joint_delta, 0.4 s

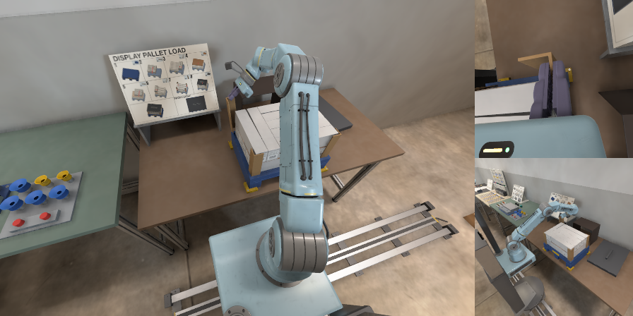R joints 20 51 13 64 6 98 41, 679 -9 301, -6 73 -68, 100 1 -8, 3. Torso joints 531. Base. Camera 11 163 770, 57 -17 -80, -29 -96 0

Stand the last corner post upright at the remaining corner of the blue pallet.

R500503499509505488497497 B500500500
